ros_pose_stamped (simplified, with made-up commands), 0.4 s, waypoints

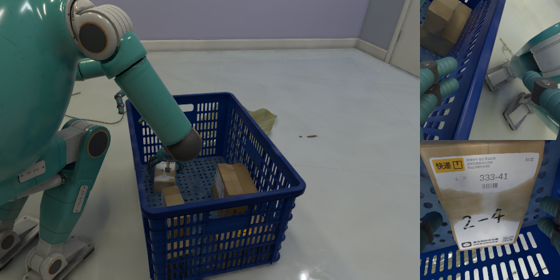R 495 -187 76, 25 31 -92, -51 85 15, 98, tips 0 -58 146, 12 57 147, -12 57 147. L 380 -134 366, -75 -39 -53, -65 51 55, 65, tips 0 42 146, 12 -40 147, -12 -40 146. Camera -421 -727 882, 79 31 -53, 39 -92 6
right_pose: {position: {x: 0.4947, y: -0.1873, z: 0.0762}, orientation: {x: -0.247, y: 0.947, z: 0.123, w: 0.165}}
right_gripper: {position: 0.0976}
right_thumb: {thumb_x: 0.0000, thumb_y: -0.0575, thumb_z: 0.1459}
right_index: {index_x: 0.0115, index_y: 0.0571, index_z: 0.1468}
right_middle: {middle_x: -0.0115, middle_y: 0.0572, middle_z: 0.1470}
left_pose: {position: {x: 0.3803, y: -0.1336, z: 0.3659}, orientation: {x: 0.490, y: -0.724, z: -0.056, w: 0.483}}
left_gripper: {position: 0.0649}
left_thumb: {thumb_x: 0.0000, thumb_y: 0.0418, thumb_z: 0.1456}
left_index: {index_x: 0.0115, index_y: -0.0401, index_z: 0.1469}
left_middle: {middle_x: -0.0115, middle_y: -0.0402, middle_z: 0.1465}

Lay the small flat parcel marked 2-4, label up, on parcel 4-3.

right_pose: {position: {x: 0.4937, y: -0.1867, z: 0.0501}, orientation: {x: -0.247, y: 0.947, z: 0.122, w: 0.165}}
right_gripper: {position: 0.0884}
right_thumb: {thumb_x: 0.0000, thumb_y: -0.0543, thumb_z: 0.1459}
right_index: {index_x: 0.0115, index_y: 0.0506, index_z: 0.1468}
right_middle: {middle_x: -0.0115, middle_y: 0.0507, middle_z: 0.1470}
left_pose: {position: {x: 0.3805, y: -0.1335, z: 0.3659}, orientation: {x: 0.490, y: -0.724, z: -0.056, w: 0.483}}
left_gripper: {position: 0.0651}
left_index: {index_x: 0.0115, index_y: -0.0404, index_z: 0.1470}
left_middle: {middle_x: -0.0115, middle_y: -0.0406, middle_z: 0.1465}
